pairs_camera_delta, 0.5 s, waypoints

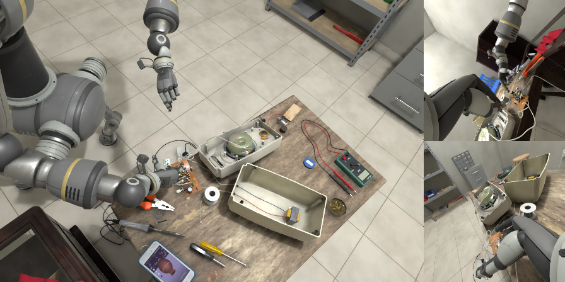R -136 64 845, -16 -45 88, 92 26 30, 53, tips 12 -5 104, 12 85 105, 6 37 62, -9 33 55, -18 34 49. L -137 -113 878, 23 82 52, -6 -52 85, 0, tips 13 -34 104, 14 -47 105, 5 -38 53, -9 -36 47, -18 -35 43. Camera 853, 12 -52 -85

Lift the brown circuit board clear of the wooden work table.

R: position x=+8 y=+8 z=+6 rotation rx=-13.3 ry=+7.9 rz=+14.5 thumb thumb_x=+1 thumb_y=+0 thumb_z=+0 index index_x=+0 index_y=+0 index_z=+0 middle middle_x=+0 middle_y=+0 middle_z=+0 little little_x=+0 little_y=+0 little_z=-1 | L: position x=+5 y=-66 z=+25 rotation rx=-0.1 ry=+0.0 rz=+0.0 grip=+1 thumb thumb_x=+1 thumb_y=-6 thumb_z=-2 index index_x=+1 index_y=+7 index_z=-2 middle middle_x=+0 middle_y=+0 middle_z=+0 ring ring_x=+0 ring_y=+0 ring_z=+1 little little_x=+0 little_y=+0 little_z=+0
